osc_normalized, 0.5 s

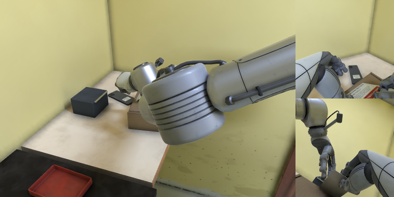R 618 -146 139, 84 15 -52, 51 7 86, 0, tips 17 43 134, 26 57 136, 7 57 134, -11 47 60. L 692 -96 128, 2 -60 -80, -97 17 -15, 59, tips 12 -13 134, 26 -89 135, 7 -88 135, -11 -43 71. Base. Camera 378 637 544, 29 -82 -50, -94 -33 -1

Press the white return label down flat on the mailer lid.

[-0.083, -0.001, -0.173, 0.000, 0.000, 0.000, 0.92, 0.002, -0.045, 0.001, 0.003, 0.034, 0.003, 0.001, 0.038, 0.004, 0.000, 0.000, 0.000, -0.067, -0.246, -0.059, -0.085, 0.010, -0.066, -0.14, 0.000, 0.000, 0.000, 0.000, 0.000, 0.000, 0.000, 0.000, 0.000, 0.000, 0.000, 0.000, 0.000, 0.000, 0.000]
